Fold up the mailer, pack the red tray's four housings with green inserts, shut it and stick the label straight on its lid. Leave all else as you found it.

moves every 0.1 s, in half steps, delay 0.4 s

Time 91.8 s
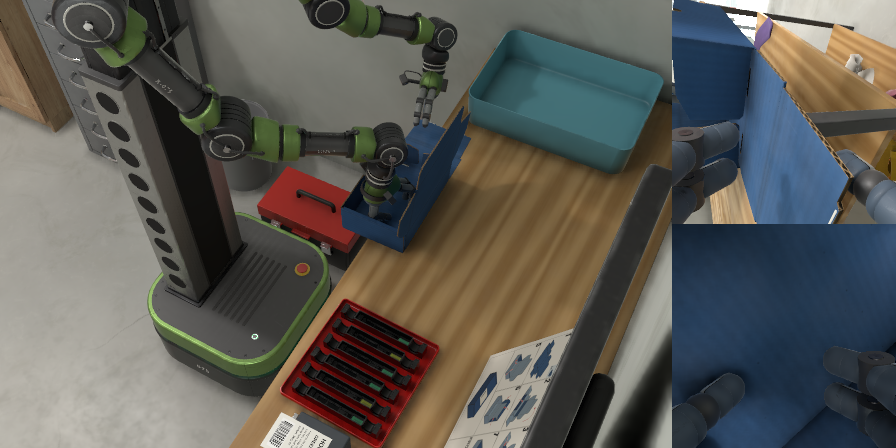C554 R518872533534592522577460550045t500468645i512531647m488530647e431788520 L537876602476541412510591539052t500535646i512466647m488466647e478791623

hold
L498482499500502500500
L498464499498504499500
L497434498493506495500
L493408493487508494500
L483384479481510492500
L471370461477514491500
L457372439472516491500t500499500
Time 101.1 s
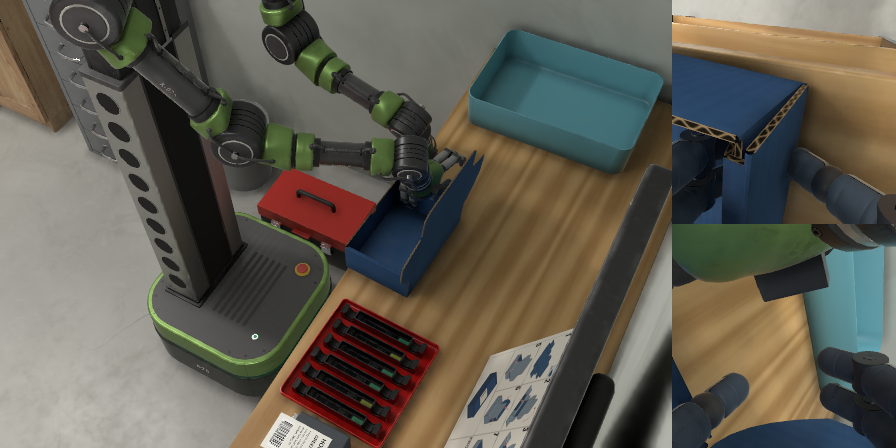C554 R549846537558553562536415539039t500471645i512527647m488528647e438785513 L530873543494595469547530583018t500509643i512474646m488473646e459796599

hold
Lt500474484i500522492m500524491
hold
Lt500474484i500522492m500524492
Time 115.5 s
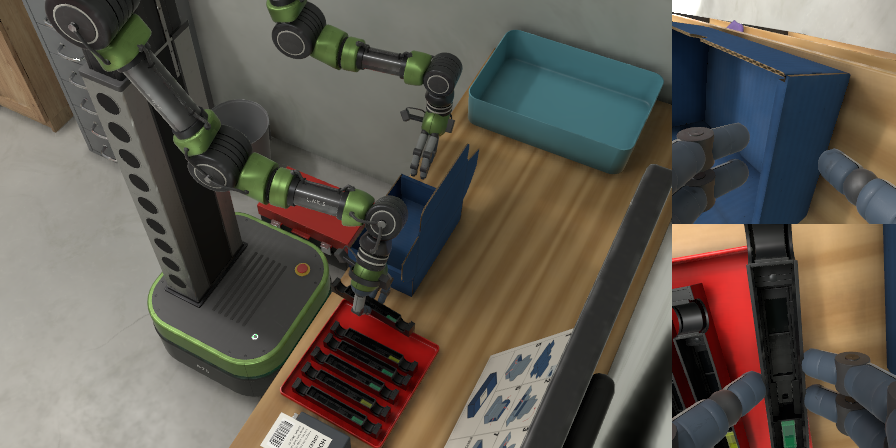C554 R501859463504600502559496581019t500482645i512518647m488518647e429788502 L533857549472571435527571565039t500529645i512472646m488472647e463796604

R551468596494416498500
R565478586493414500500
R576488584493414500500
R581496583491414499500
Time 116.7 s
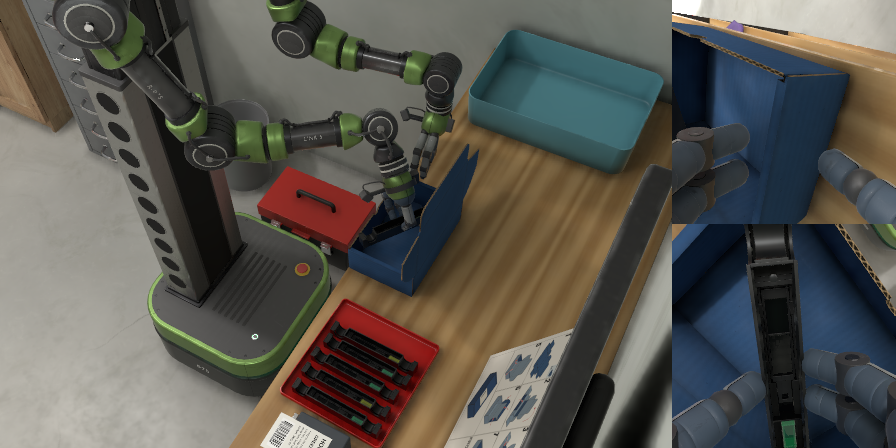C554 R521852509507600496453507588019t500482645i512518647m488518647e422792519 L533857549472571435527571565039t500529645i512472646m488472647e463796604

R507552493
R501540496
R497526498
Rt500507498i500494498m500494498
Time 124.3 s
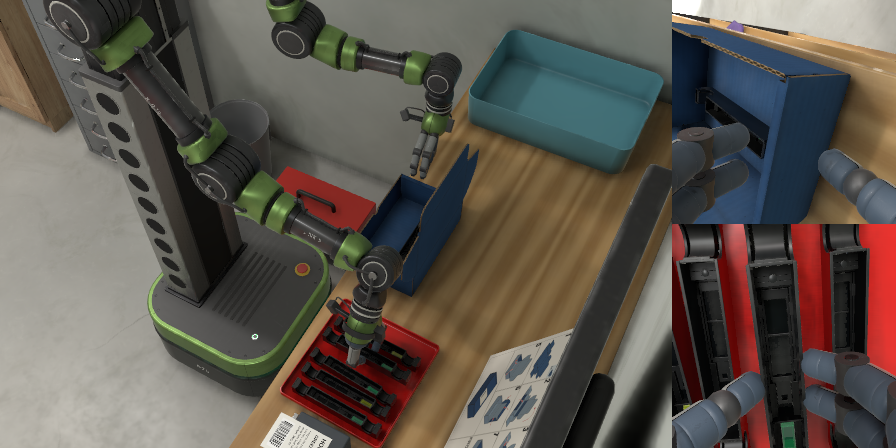C554 R499864435503600503552496585019t500481645i512518646m488517647e434782489 L533857549472571435527571565039t500529645i512472646m488472647e463796604

R477466586501490503500
R468456627501478503500
R464454640501466503500
R462456646501454503500
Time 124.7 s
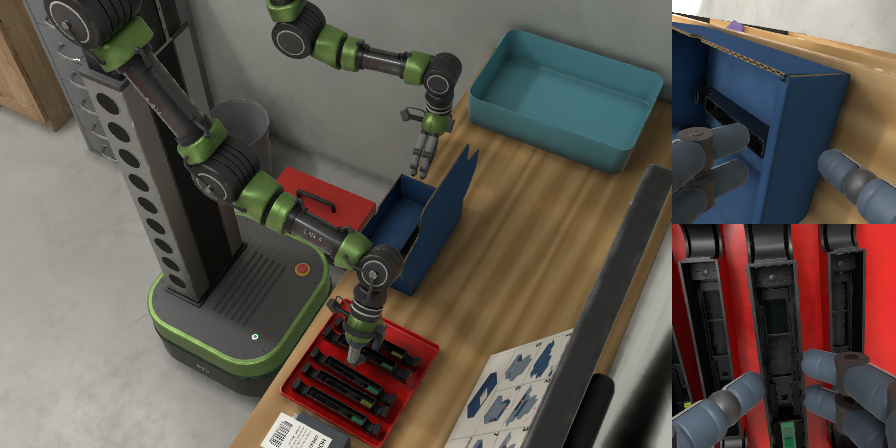C554 R499863435502600503552496585019t500481645i512518646m488517647e434782489 L533857549472571435527571565039t500529645i512472646m488472647e463796604

R465458646501446503500
R480454644501440503500
R503452643502434501500
R535460639502434501500
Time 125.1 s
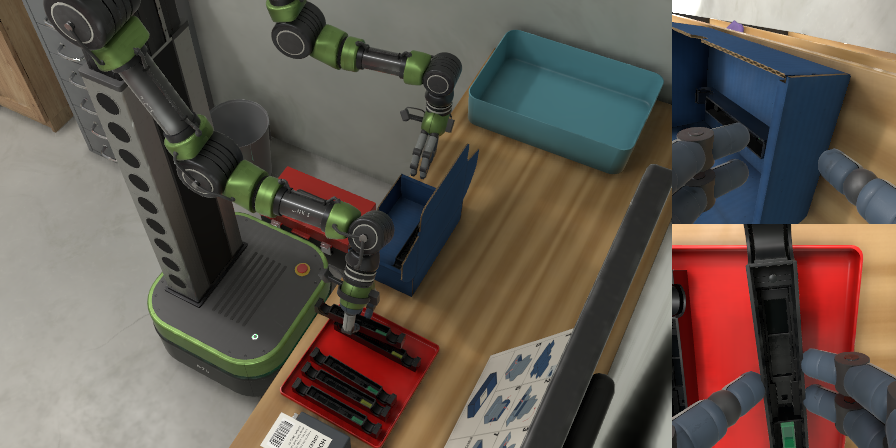C554 R495857453501600503542496591019t500481645i512518646m488517647e424790499 L533857549472571435527571565039t500529645i512472646m488472647e463796604

R560474634503434502500
R577488631503436502500
R583498630504438501500
R583506630504436501500
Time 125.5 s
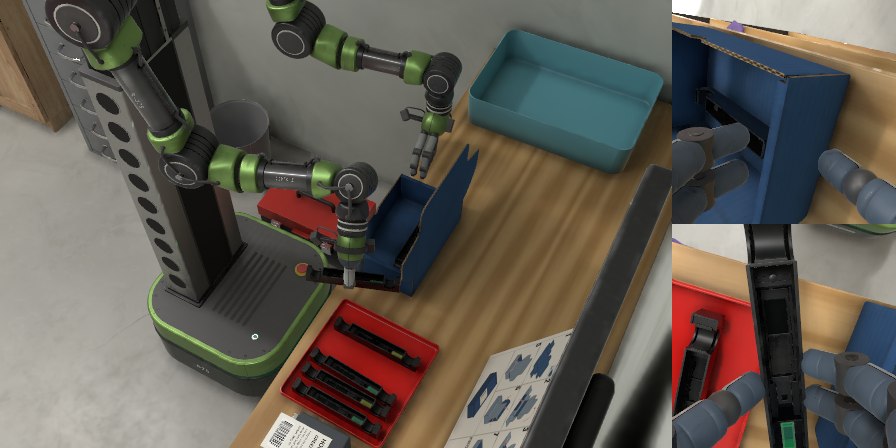C554 R493850476499600503510497599019t500481645i512518646m488517647e412795510 L533857549472571435527571565039t500529645i512472646m488472647e463796604

R579514628504434501500
R569534611504428501500
R553556588507422500500
R533576557508418498500
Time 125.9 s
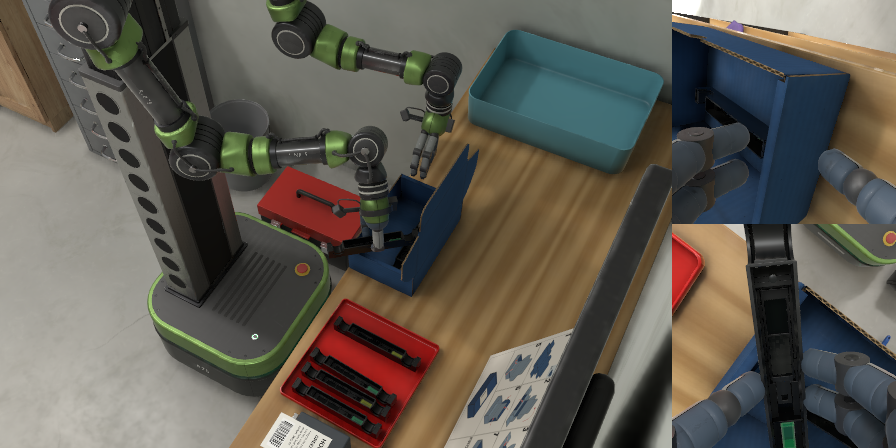C554 R505848496496600503476496597019t500481645i512518646m488517647e416794514 L533857549472571435527571565039t500529645i512472646m488472647e463796604

R517586529508418498500
R503582509507430497500
R496572499505450496500
R495556497502472497500
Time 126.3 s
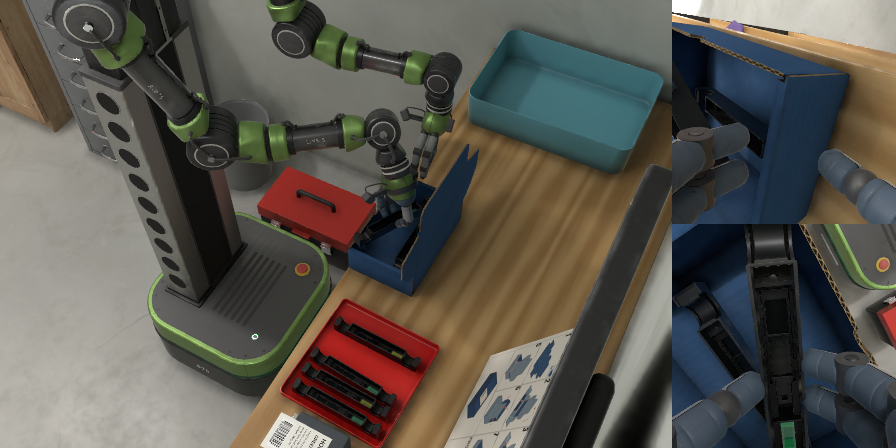C554 R516852512493600504445493583019t500481645i512518646m488517647e423792518 L533857549472571435527571565039t500529645i512472646m488472647e463796604

R495540497
R497524501501498498500
R498512499t500507498i500494498m500494498
Rt500502499i500498499m500498499
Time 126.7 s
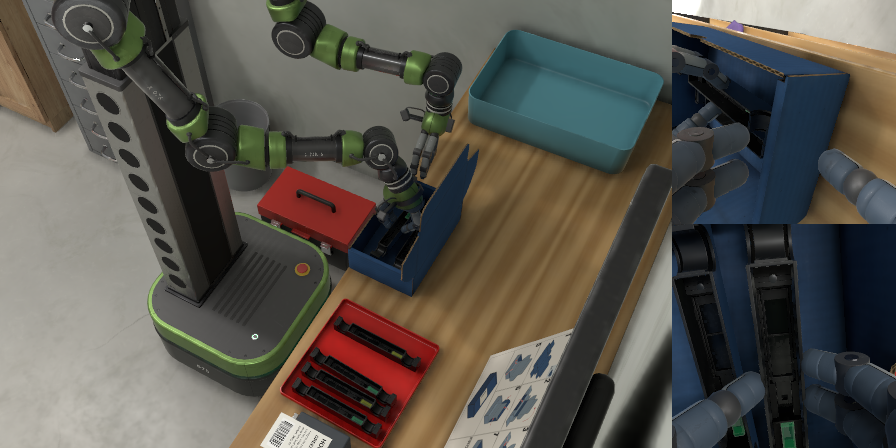C554 R518866516492600504416491553019t500481645i512518646m488517647e423792518 L533857549472571435527571565039t500529645i512472646m488472647e463796604

Rt500499500i500501500m500501500
Rt500498500i500502500m500502500
Rt500497500i500503500m500503500
R497498501t500498500i500502500m500502500
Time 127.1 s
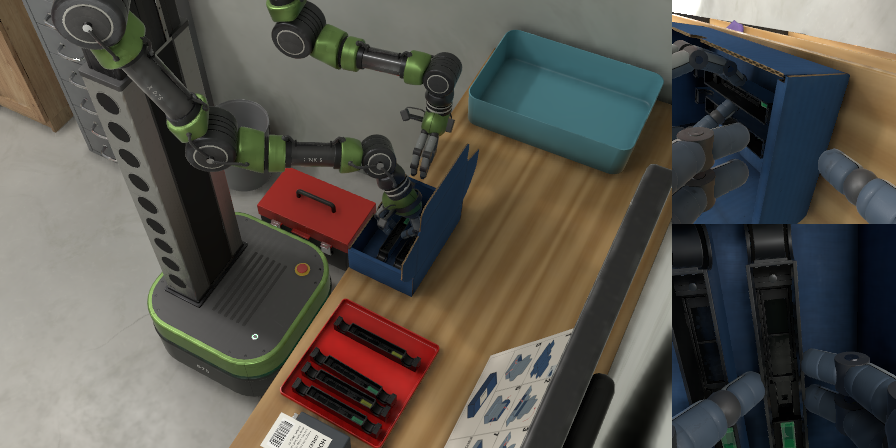C554 R518871515493600505414491551019t500481645i512518646m488518647e423792517 L533857549472571435527571565039t500529645i512472646m488472647e463796604

R497496501
R497484501
R496470495497504501500m500501500
R488450460493518503500
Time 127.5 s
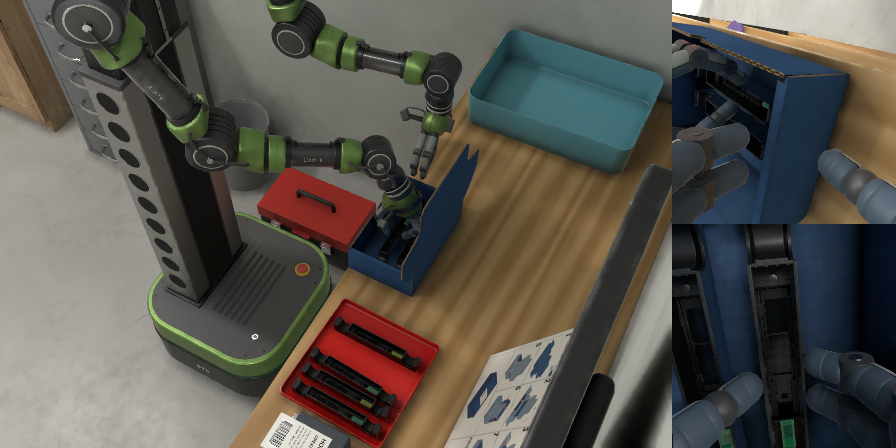C554 R518871515493600505414491551024t500479645i512520647m488520647e423792517 L533857549472571435527571565039t500529645i512472646m488472647e463796604

R479436422487536505500
R470426389484554506500
R463424375482566505500
R457436366486576503500
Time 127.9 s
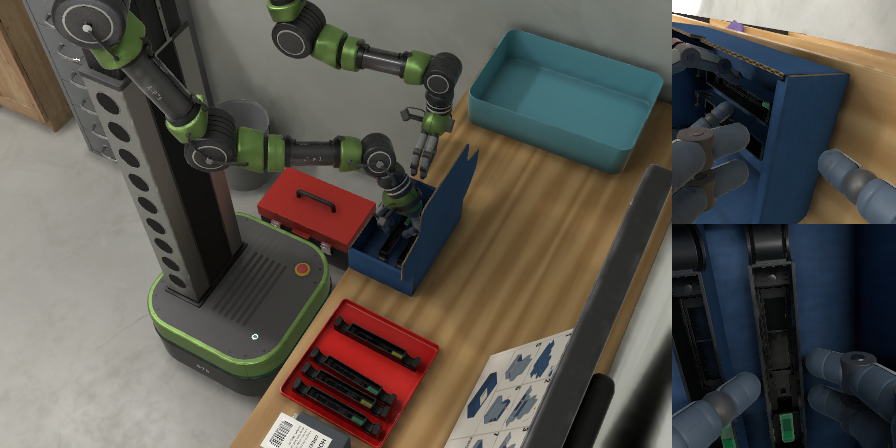C554 R518868515493600504415492552026t500478645i512521647m488521647e422792517 L533857549472571435527571565039t500529645i512472646m488472647e463796604

R451452359491584499500
R446478353499590494500
R443500351501592491500
R443516351503588492500
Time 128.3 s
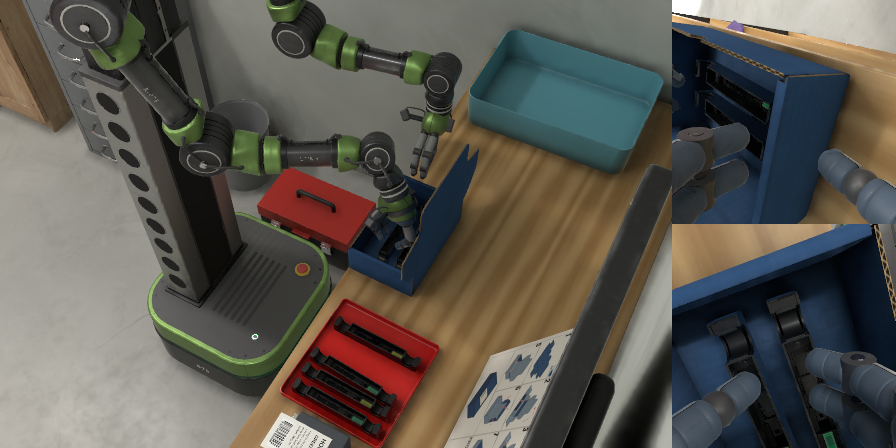C554 R513857499491600499433494574026t500478645i512521647m488522647e421793515 L533857549472571435527571565039t500529645i512472646m488472647e463796604

R448522350502584494500i500499500m500498499
R455522350499578497500i500499500m500499499
R460520351498572499500i500499500m500499500
R461520352498568499500i500501500
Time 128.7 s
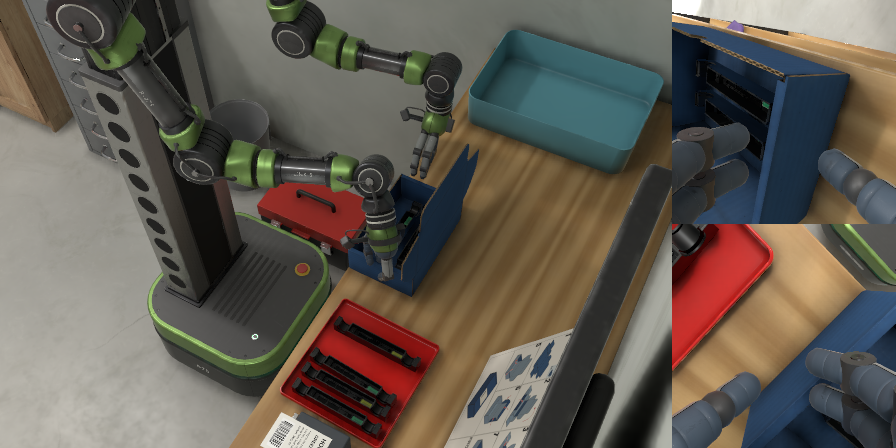C554 R505854476494600502474496597026t500478645i512521647m488522647e419793510 L533857549472571435527571565039t500529645i512472646m488472647e463796604

R464518356498566499500i500501500
R467514372498556496500
R471510395496546495500
R477506421496532495500
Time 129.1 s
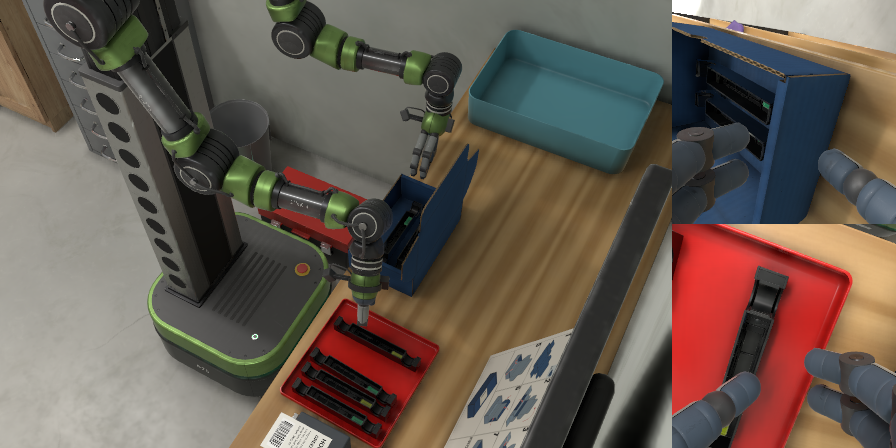C554 R498858453497600505516495599025t500478645i512520647m488521646e422791502 L533857549472571435527571565039t500529645i512472646m488472647e463796604

R482504441496524495500
R489502466
R495500482
hold
